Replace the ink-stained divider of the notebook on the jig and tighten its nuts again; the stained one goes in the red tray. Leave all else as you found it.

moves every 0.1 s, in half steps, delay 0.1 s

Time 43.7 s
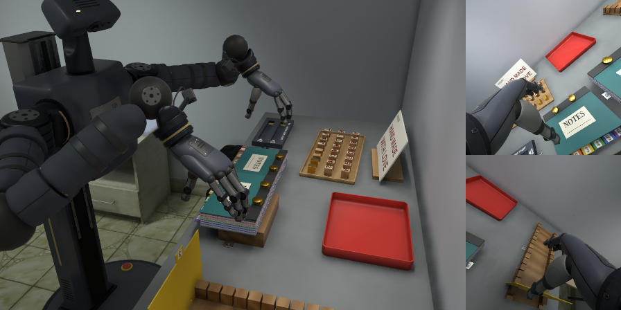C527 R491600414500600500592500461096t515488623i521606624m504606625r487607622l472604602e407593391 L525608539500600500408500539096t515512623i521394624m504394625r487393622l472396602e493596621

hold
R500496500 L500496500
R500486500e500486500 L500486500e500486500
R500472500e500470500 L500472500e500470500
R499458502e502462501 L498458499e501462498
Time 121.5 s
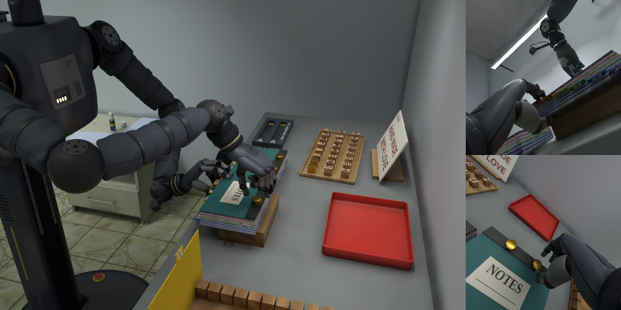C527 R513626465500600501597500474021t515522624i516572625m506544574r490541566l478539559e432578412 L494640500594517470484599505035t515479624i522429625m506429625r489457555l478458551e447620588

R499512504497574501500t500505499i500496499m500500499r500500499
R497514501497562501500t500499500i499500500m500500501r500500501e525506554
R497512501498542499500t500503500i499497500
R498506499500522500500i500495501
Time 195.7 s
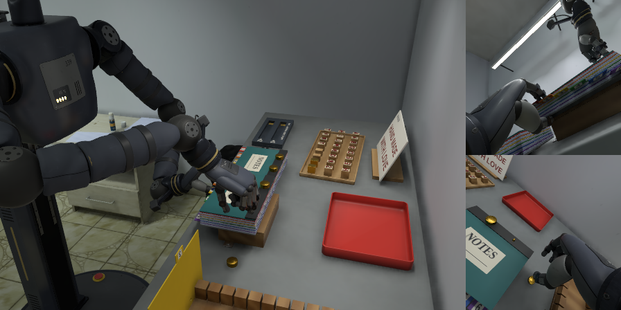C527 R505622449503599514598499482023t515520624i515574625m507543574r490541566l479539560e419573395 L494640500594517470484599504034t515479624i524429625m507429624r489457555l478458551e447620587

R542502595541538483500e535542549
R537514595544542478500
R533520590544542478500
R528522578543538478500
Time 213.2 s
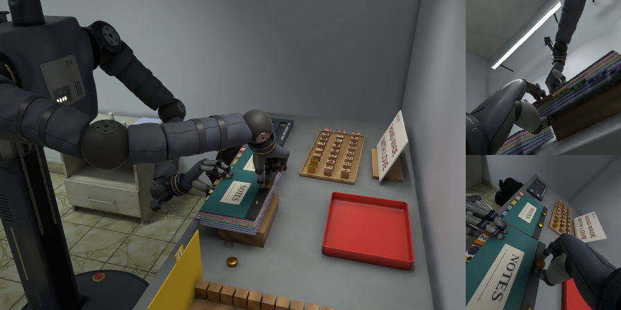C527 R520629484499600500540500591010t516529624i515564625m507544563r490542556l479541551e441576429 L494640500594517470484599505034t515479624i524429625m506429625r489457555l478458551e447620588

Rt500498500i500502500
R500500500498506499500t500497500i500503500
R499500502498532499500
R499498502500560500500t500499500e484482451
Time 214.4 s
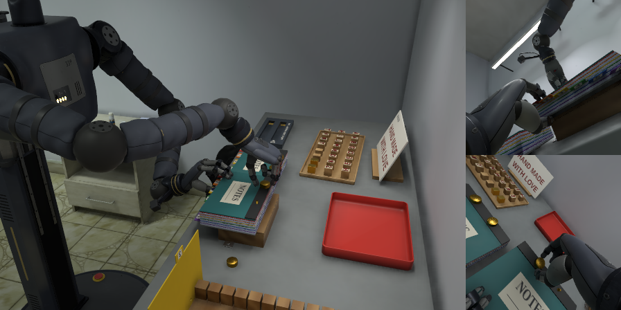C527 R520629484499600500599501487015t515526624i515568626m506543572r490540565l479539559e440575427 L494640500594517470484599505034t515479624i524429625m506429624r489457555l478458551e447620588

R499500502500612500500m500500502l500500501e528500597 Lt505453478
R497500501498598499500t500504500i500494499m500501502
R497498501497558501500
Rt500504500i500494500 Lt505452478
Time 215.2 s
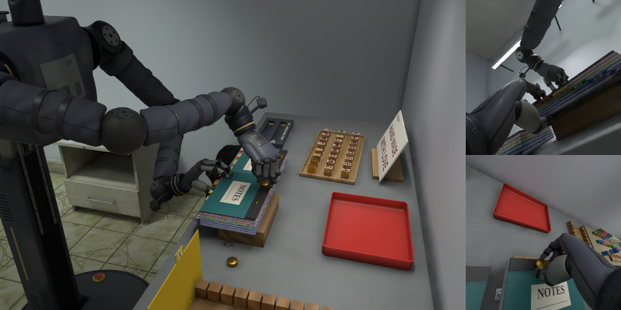C527 R520629484500600500575500434011t516528624i515564625m506544574r490540565l479539559e445576443 L494640500594517470484599504034t515479624i524429625m506429624r489457555l478458551e447620588

R498498499500400500500m500500497r500500497e476494409 Lt505452478
R496498501500394500500m500500497r500500497l501501497
R497498501500400500500i502485496m500500497e477488434 Lt505453478
R500498500502408501500m500500497r500500497e483480453
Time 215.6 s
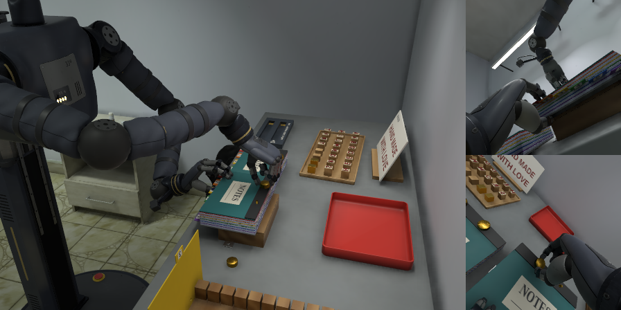C527 R520630484499600499600501509009t516530624i516564625m507544569r490540561l479540555e439574424 L494640500594517470484599505034t515479624i524429625m506429624r489457555l478458551e447620588

R500498500502416501500i502484495m500500497r500500497l500500498
R500498500503422499500 Lt505452478
R500498500503426499500m500500497r500501497l500500498
R500500500502428501500t499512497i502487496m500500497l500501498
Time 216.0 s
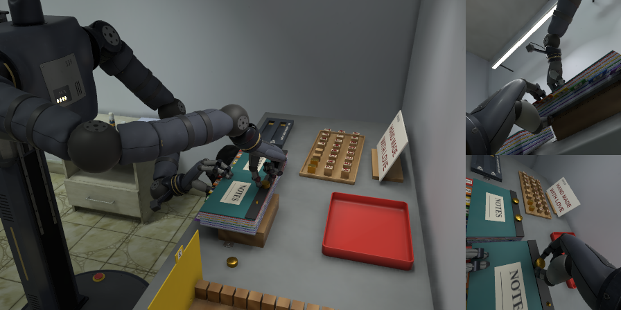C527 R520629484500600500581500558009t516530624i516564625m507544566r490540559l479540553e438573420 L494640500594517470484599505034t515479624i524429625m506429624r489457555l478458551e447620588

R498498499500430500500t499514496i502485495 Lt505453478
R498498499500440500500t499512497i502487496m500501498r499501499
R500500500500456500500t499507498i501492498l500501499
R500498500501474498500t499505499i501493498r500502499 Lt505452478
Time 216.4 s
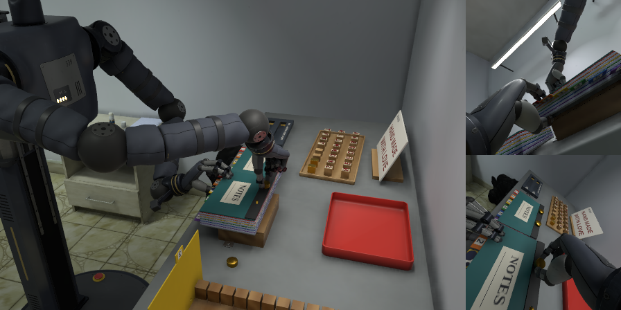C527 R520630484499600500544500590010t516529624i515564625m507545563r490541557l479541551e441577428 L494640500594517470484599505034t515479624i524429625m506429625r489457555l478458551e447620588

R498498499l500501500
hold
R498500499498500499500m500500501 Lt505453478
hold
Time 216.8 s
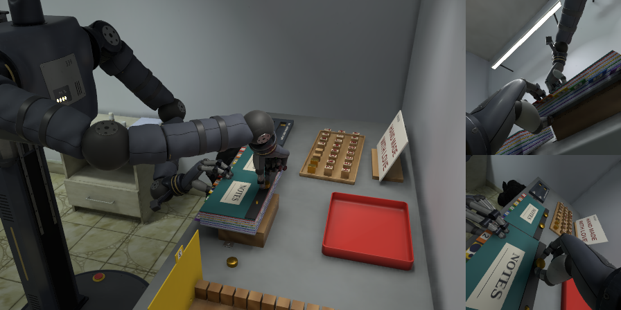C527 R520629484500600500540500592011t516529624i515565625m507545563r490543556l478542551e441577429 L494640500594517470484599505034t515479624i524429625m506429625r489457555l478458551e447620588

hold
Rt499504499i501495499
Rt499501500i500498500 Lt505452478
Rt500499500i500501500
R500500500500508500500t500497500i500502500
R500500500500534500500 Lt505453478
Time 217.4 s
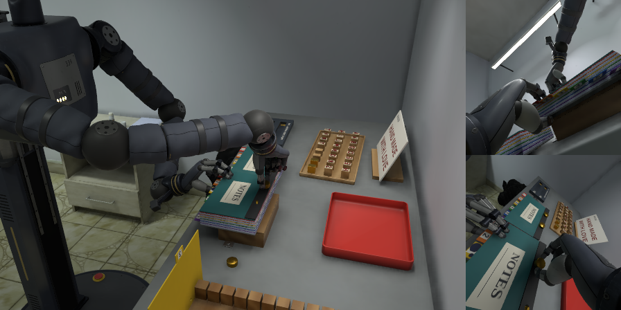C527 R520629484500600500542500591013t516528624i515566625m507545564r490543556l478542551e441577429 L494640500594517470484599505034t515479624i524429625m506429625r489457555l478458551e447620588

R497500501500562500500i500501500m500500499e486484452
R497498501500574500500
R497498501500574500500e490484472 Lt505452478
R499498502502574501500
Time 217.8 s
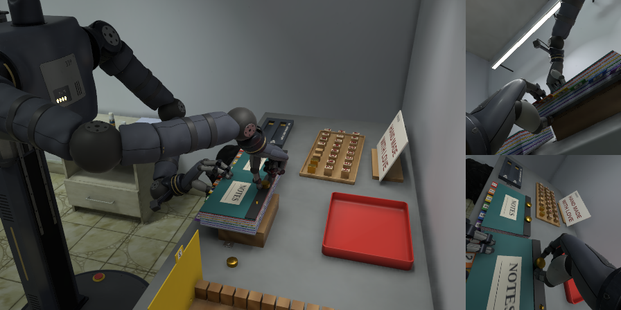C527 R520630483500600499576501565015t516526624i515567625m507545563r490543556l478542551e439574422 L494640500594517470484599505034t515479624i524429625m506429624r489457555l478458551e447620588

R499498502502578501500 Lt505453478
R500498500500584500500
R499498502500590500500m500500502r500500501l500500501
R501498503500600500500r500499501l500499501 Lt505452478
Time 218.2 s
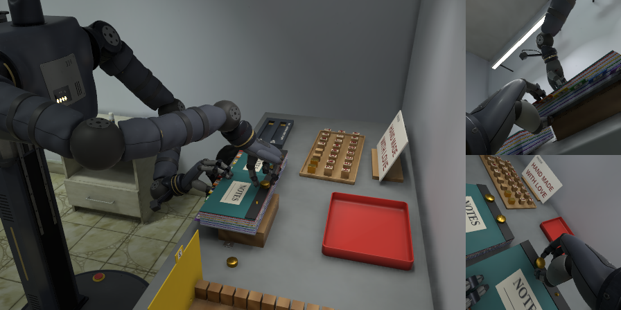C527 R520630484499600500600501504015t516526624i515568625m507545563r490543556l478542551e440573424 L494640500594517470484599505034t515479624i524429625m506429624r489457555l478458551e447620588

R501500503498608499500m500499505r500497503l500500503e526502579
R499500502498610499500m500499503r500497504l501498505 Lt505453478
R497498501498594499500t499504500i500495500m499499509r500499509l501498507
R497500501499554502500
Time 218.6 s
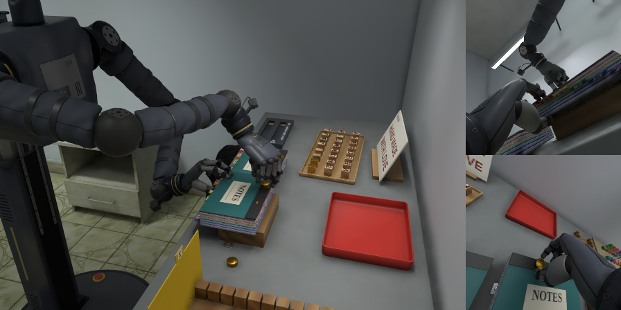C527 R520629484501600500575500434014t516526624i515567626m507544568r491539561l479540556e445574441 L494640500594517470484599504034t515479624i524429625m506429625r489457555l478458551e447620588

R498500499499518502500i500495500 Lt505452477
Rt500501500
R498500499500484500500t501508498i501491497m500500499r500500499l500500499 Lt505452478
R499500502500448500500t501515496i502485495m500500497r500500497l500500497e491496447 Lt505453478
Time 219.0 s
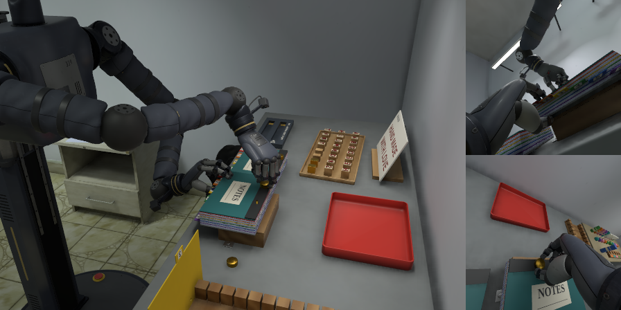C527 R520629484500600500573500431011t515528624i515564626m506544574r491540566l479539559e445574443 L494640500594517470484599505034t515479624i524429625m506429625r489457555l478458551e447620588

R498500499500416500500t502518495i503483494l501500497
R496500499500398500500t501517495m500500497r500500497e479492412
R497500501500394500500t501518495i503483495m500500497r499500497l501501498 Lt505452478
R497498501500402500500t500517495m500500497l500500498e479490439
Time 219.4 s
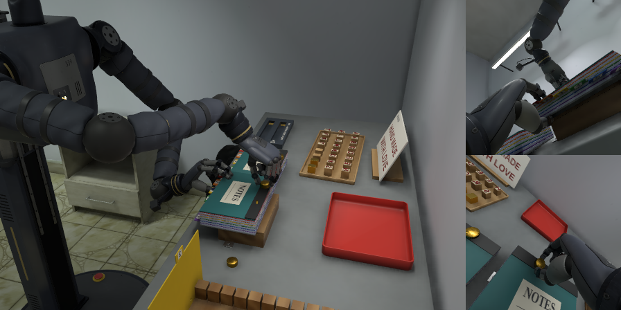C527 R520630484500600499600500494009t516529624i516563625m506544570r490540562l479539556e441573426 L494640500594517470484599505034t515479624i524429625m506429624r489457555l478458551e447620588

R497498501502410501500m500500497r500500497l500500498e486484458 Lt505453478m499520493
R500500500502416501500i502482494m500500497r500500497l500500498
R500500500502422501500
R498500499502426501500i503482494m500500497r500501497l500501498
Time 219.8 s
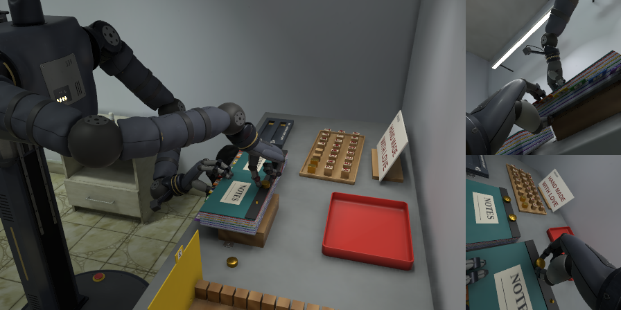C527 R520629484500600499588501548009t515530624i515564626m506544567r490540559l479540554e439571420 L494640500594517470484599505034t515479624i524429625m506429625r489457555l478458551e447620588

R500500500502428501500
R500500500500432500500 Lt504453479
R498500499500442500500m500501498r500501499l500501499 Lt504454479
R497500501500456500500t501512497i502486496 Li497523493
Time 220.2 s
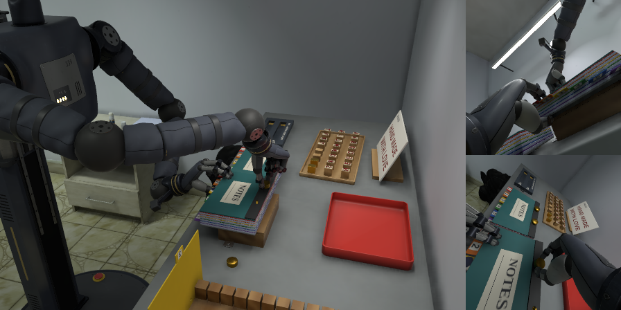C527 R520629484500600499553501585009t515530624i516564626m506544564r490541557l479540552e440575424 L494640500594517470484599505034t515479624i524429625m506429625r489457555l478458551e447620588

R497500501500476500500t500504499i500495499m501500500 Lm499519493
R498500499500490500500t500499500i500501500m500499501r500499500l500499501
R498500499500498500500t500498500i500502500
R500500500500508500500t500497500i500503500
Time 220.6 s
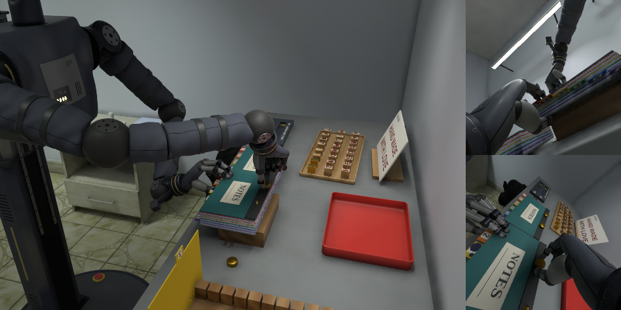C527 R520629484500600500539500592012t515528624i515566626m506544564r490541557l478540552e441576429 L494640500594517470484599505034t515478624i523429625m506429625r489457555l478458551e447620588

R500500500500536500500t500497500 Lm500520492
R497498501500564500500e486482450 Lt505453478
R498496499501574498500i500501500m500500504r500500502l501500502
R497498501500574500500i500501499m500500506r500501505l501499504e489490474 Lt505453479
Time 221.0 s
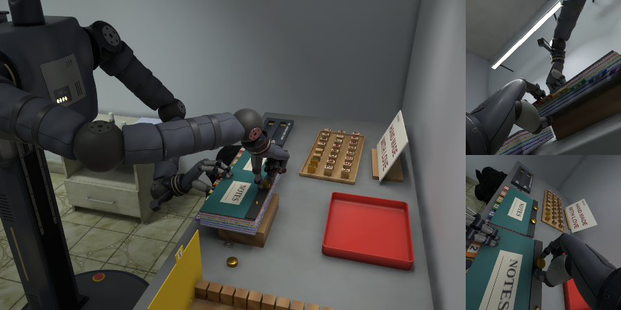C527 R520629483500600500571500570015t515526624i515568626m506544565r490540557l478540553e439573421 L494640500594517470484599505034t515478624i523429625m507429625r489457555l478458551e447620588

R499500504500574500500i500500499m500500506r500500505l500499503e492510491 Lt505454479
R501500503500578500500m500500503
R500498500500584500500m500500502r499500502l500500502 Li498523493m498519493
R500498500500590500500m500500502r500500502
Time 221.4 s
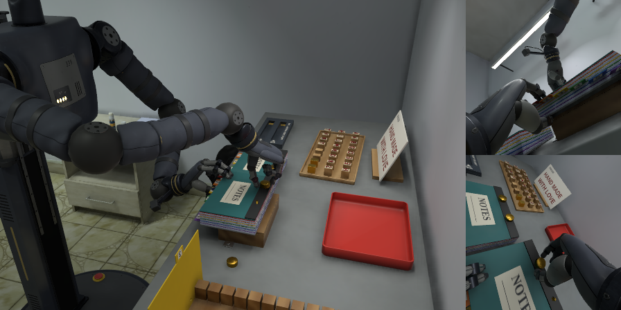C527 R520630484499600500598501520015t515525624i515569625m506543570r490541562l478539556e439574422 L494640500594517470484599504034t515479624i523429625m507429625r489457555l478458551e447620588

R499500502500598500500m500500502r500500502
R501500503500608500500m500500502r500500502l500500502
R501498503498612499500m500500502r500500502e526500598
R497498501498594499500t500505500i500496500m500500502l501500502
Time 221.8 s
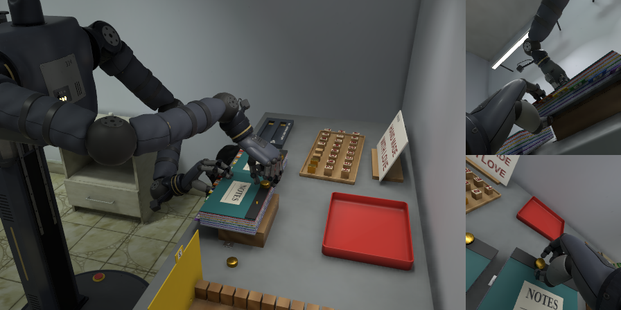C527 R520630484500600501590501455015t515525624i515569625m506543572r490541565l478539558e442576432 L494640500594517470484599505034t515478624i523429625m506429625r489457555l478458551e447620588

R497498501498554499500l501500501
hold
R498500499499500502500t500501500i500499500
R498500499499482502500t500507498i500493498m500501499r500500499l500500499
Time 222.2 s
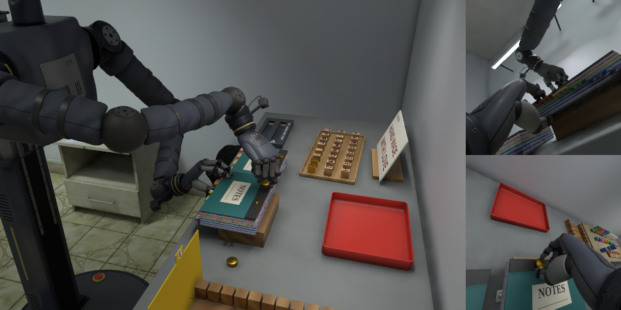C527 R520629484500600500570500428011t515528625i515566625m506543574r490541566l479539559e445575444 L494640500594517470484599505034t515478624i523429625m506429625r489457555l478458551e447620588

R500500500500448500500t501514496i502487496m500500497r500500497l500500497
R500500500500418500500t501517495i502484495e482494417
R498500499500400500500m500500497r500500497
R498498499500394500500t501516495m500500497r500500497l501501498
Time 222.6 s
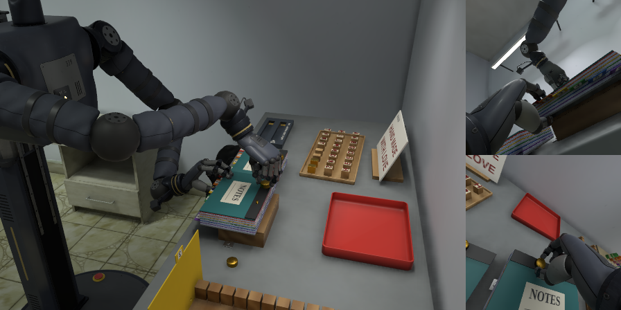C527 R520630484500600500596500474009t516530624i515564625m506543571r490541563l479539557e442575430 L494640500594517470484599505034t515478624i523429625m506429625r489457555l478458551e447620588

R498498499502400501500m500500497l501501498e477490434
R498498499502408501500t500516495m500500497r500500497l501501498e486482456
R500498500501416498500i503485495m500500497r500500497l500500498
R500498500503422499500
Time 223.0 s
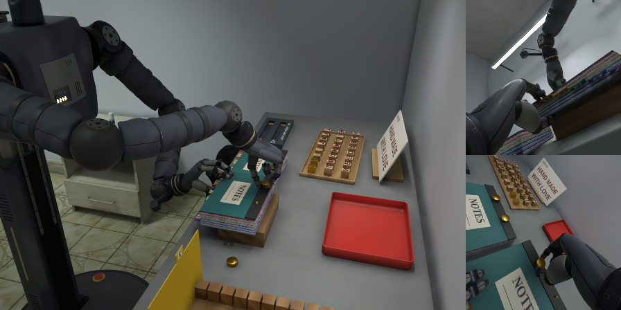C527 R520630484499600499594501534008t516531624i515565625m507543568r490541560l479540554e439573421 L494640500594517470484599505034t515478624i523429625m506429625r489457555l478458551e447620588

R500498500502426501500t499515495m500500497r500501497l500500498
R500498500500428500500
R499498502501430498500
R499498502501442498500i502484495m500501498r499501499l500501499
